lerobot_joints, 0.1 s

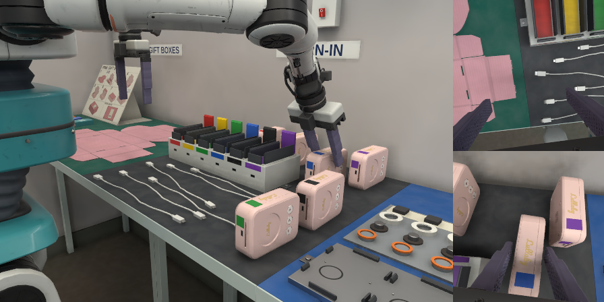R joints 88 36 -109 66 -103 49 -136, 690 -299 76, 47 -4 -88, -8 -100 0, 56. L joints 94 49 -86 107 -85 96 -122, 441 219 208, 0 0 -100, 0 -100 0, 128. Torso joints 389. Base. Camera -113 -740 349, 67 68 -28, 71 -70 0
{"right_j1.pos": 88.3, "right_j2.pos": 36.3, "right_j3.pos": -109.1, "right_j4.pos": 66.2, "right_j5.pos": -102.9, "right_j6.pos": 49.1, "right_j7.pos": -136.1, "right_grip.pos": 43, "left_j1.pos": 94.3, "left_j2.pos": 49.1, "left_j3.pos": -85.6, "left_j4.pos": 107.0, "left_j5.pos": -85.1, "left_j6.pos": 96.5, "left_j7.pos": -121.7, "left_grip.pos": 100, "t1.pos": 389.4, "forward.pos": 0.0, "left.pos": 0.0, "turn_left.pos": 0.0}

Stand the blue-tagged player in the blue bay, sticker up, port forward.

{"right_j1.pos": 88.4, "right_j2.pos": 36.3, "right_j3.pos": -109.1, "right_j4.pos": 66.3, "right_j5.pos": -103.2, "right_j6.pos": 49.3, "right_j7.pos": -135.3, "right_grip.pos": 26, "left_j1.pos": 94.3, "left_j2.pos": 49.2, "left_j3.pos": -85.6, "left_j4.pos": 107.1, "left_j5.pos": -85.1, "left_j6.pos": 96.5, "left_j7.pos": -121.7, "left_grip.pos": 100, "t1.pos": 389.3, "forward.pos": 0.0, "left.pos": 0.0, "turn_left.pos": 0.0}
